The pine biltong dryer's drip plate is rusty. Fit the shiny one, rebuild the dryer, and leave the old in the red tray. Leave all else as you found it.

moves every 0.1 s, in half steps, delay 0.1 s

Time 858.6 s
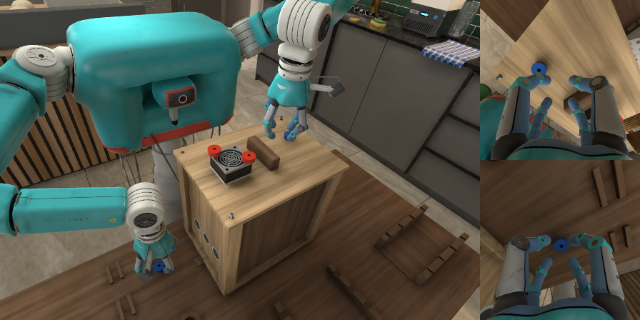C541 R461658330500600500424500565042t500472623i527500623m500528623r473500623e391587317 L528584369501600501563500422041t500527623i527500623m500473623r472500623e562521431

L514502518500462500500
L514502518498464500500
L512504518498464500500
L514504518500464500500e502490520
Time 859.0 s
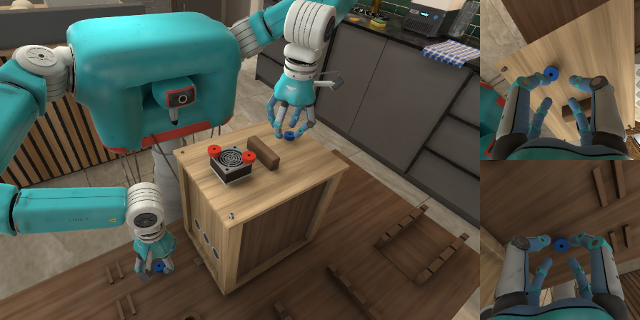C541 R461658330500600500424500565042t500472623i527500623m500528623r473500623e391587317 L531585372500600500582500443041t500527623i527500623m500473623r472500623e564520436

L512504518500466500500
L509500515500474500500
L506500511500484500500
L503500506500492500500
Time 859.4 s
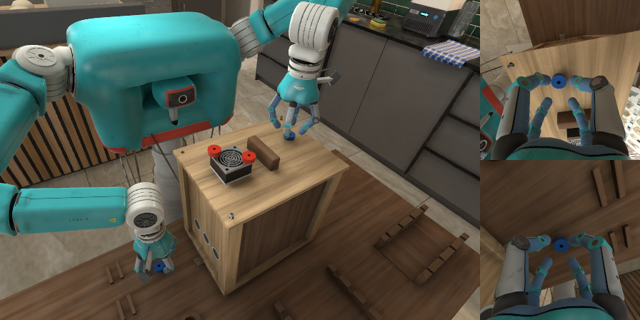C541 R461658330500600500424500565042t500472623i527500623m500528623r473500623e391587317 L534587376500600500594500466041t500527623i527500623m500473623r472500623e565518440

hold
hold
hold
hold
R498508500 L500508502
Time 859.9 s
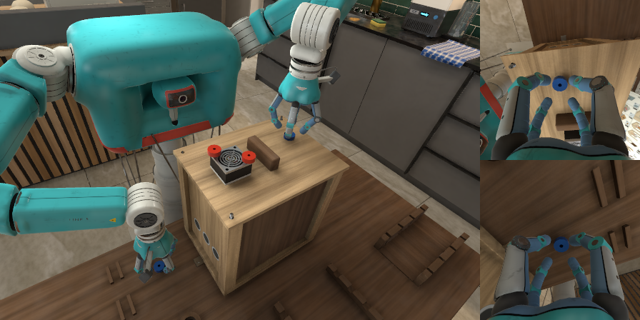C541 R461658330500600500424500565042t500472623i527500623m500528623r473500623e391587317 L534587376500600500595500468041t500527623i527500623m500473623r472500623e565518440

R498520500 L500520502
R496524501 L500524502
R498520500 L501520504
R498510500 L501510504
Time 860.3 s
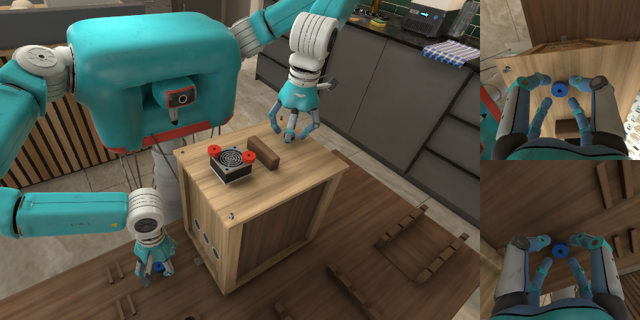C541 R460663329500600500424500565042t500472623i527500623m500528623r473500623e391590317 L534592376500600500595500468041t500527623i527500623m500473623r472500623e566520440

hold
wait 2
Rt500508500i492500500m500491500r508500500 Lt500492500i491500500m500508500r508500500
Rt500503499i498500499m500497499r503500499 Lt500498500i497500499m500502500r502500500
Rt500507498i489500497m500488496r511500496 Lt500493498i488500496m500511497r511500497
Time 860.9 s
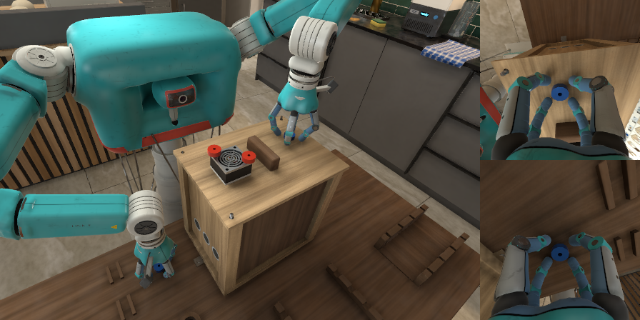C541 R460664329500600500424500565035t500476623i524500623m500524624r476500623e391590317 L535592377500600500595500468035t500524623i524500624m500476623r475500623e566520440

Rt500504500i496500500m500495500r505500500 Lt500495500i494500500m500505500r505500500
Rt500503501m500497501r502500501 Lt500496501i497500501
Rt500502502i498500502m500499502r501500502 Lt500497501i499500501m500502501r502500501
Rt500501500i499500500m500499500r501500500 Lt500498499i497500499m500503499r503500499
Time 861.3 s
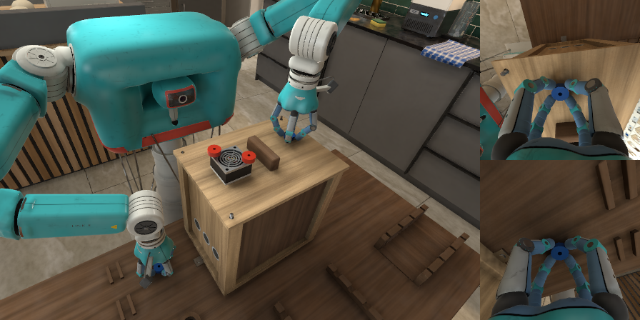C541 R460664329500600500424500565025t500480623i519500623m500519623r481500623e391590317 L535592377500600500595500468025t500519623i518500623m500481623r480500623e566520440

Rt500507496i489500495m500489495r511500495 Lt500492496i487500494m500512494r512500494
Rt500514493i481500490m500480490r520500490 Lt500487492i480500489m500519489r519500489
Rt500516492i477500487m500476487r524500487
R500486502m500478487r522500487 L498488502500496500500t500489494
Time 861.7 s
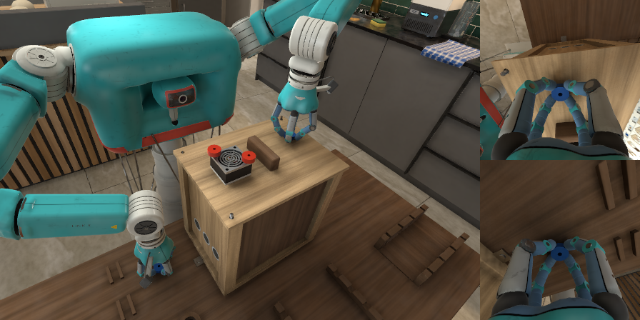C541 R460664329500600500424500565020t500483622i517500622m500516622r483500622e391590317 L535592377500600500595500468020t500517622i516500622m500483622r482500622e566520440

R500466502 L497468507500492500500m500517491r517500491
R502440498500498500500 L497460517500484500500
R504418489500496500500 L495468527500474500500
R507404484500496500500 L494482534500466500500
